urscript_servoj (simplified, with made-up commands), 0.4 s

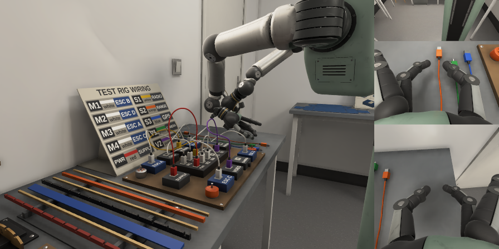R joints 99 30 -128 102 -25 -39 -138, 683 -113 81, 73 15 -67, 26 -96 7, 25, tips 0 -22 145, 23 102 129, 0 20 147, -23 103 129. L joints 88 -1 -131 63 -57 73 79, 389 -25 41, -81 -25 -53, -25 97 -7, 24, tips 0 22 145, 23 -102 130, 0 -20 147, -23 -103 129. Torso joints 721. Base. Camera -169 903 317, 71 -67 -21, -69 -73 0
right: servoj([1.7235, 0.5262, -2.2368, 1.7809, -0.4378, -0.6728, -2.4089])
right: rq_move(205)
right: set_thumb([0.000, -0.022, 0.145])
right: set_index([0.023, 0.102, 0.129])
right: set_middle([0.000, 0.020, 0.147])
right: set_ring([-0.023, 0.103, 0.129])
left: servoj([1.5317, -0.0257, -2.2852, 1.1068, -0.9964, 1.2706, 1.3762])
left: rq_move(206)
left: set_thumb([0.000, 0.022, 0.145])
left: set_index([0.023, -0.102, 0.130])
left: set_middle([0.000, -0.020, 0.147])
left: set_ring([-0.023, -0.103, 0.129])
set_torso([0.721])
set_base([0.000, 0.000, 0.0000])

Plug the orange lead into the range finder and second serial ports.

right: servoj([1.7235, 0.5263, -2.2372, 1.7801, -0.4371, -0.6719, -2.4095])
left: servoj([1.4658, 0.0455, -2.1573, 1.2309, -1.0175, 1.0983, 1.4426])
left: set_index([0.023, -0.103, 0.129])
left: set_middle([0.000, -0.020, 0.146])
set_base([0.000, 0.000, -0.0004])
